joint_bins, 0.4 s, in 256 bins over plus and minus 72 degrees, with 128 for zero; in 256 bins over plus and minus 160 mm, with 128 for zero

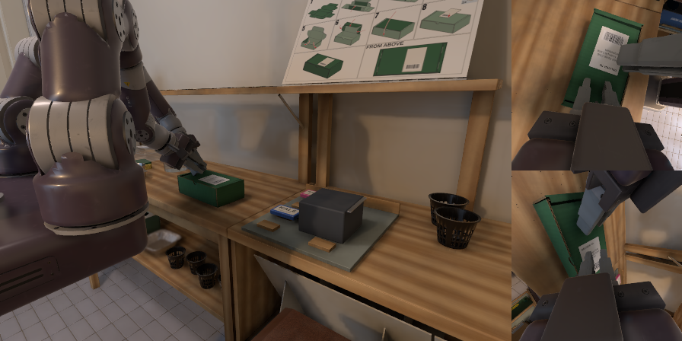R joints -52 20 48 79 88 -38 -135, 469 114 904, 76 -3 -65, 65 -3 76, 14. L joints 15 33 34 76 49 54 -136, 506 170 878, 10 -60 -79, -99 -10 -5, 25. Torso joints 658. Base. Camera -79 -604 1134, 72 64 -27, 66 -75 -3

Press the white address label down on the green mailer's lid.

128 103 137 144 128 128 127 38 131 131 110 140 124 132 130 68 134 128 128 128
